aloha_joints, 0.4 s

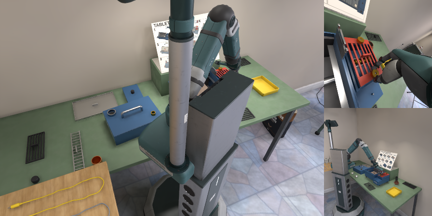R joints 84 38 109 -4 -2, 134 -575 156, -2 -1 -100, 13 -99 1, 4, tips 4 32 125, 27 57 126, 7 45 70. Torso joints 650. Base. Camera -328 499 960, 52 -51 -69, -72 -69 -3
[1.467, 0.659, 1.896, -0.066, -0.034, 0.04, 0.004, 0.032, 0.125, 0.027, 0.057, 0.126, 0.007, 0.045, 0.070, 0.650, 0.000, 0.000, 0.000]

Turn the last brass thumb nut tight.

[1.466, 0.660, 1.896, -0.066, -0.034, 0.00, 0.019, 0.046, 0.120, 0.020, 0.045, 0.120, 0.007, 0.045, 0.069, 0.650, 0.000, 0.000, 0.000]
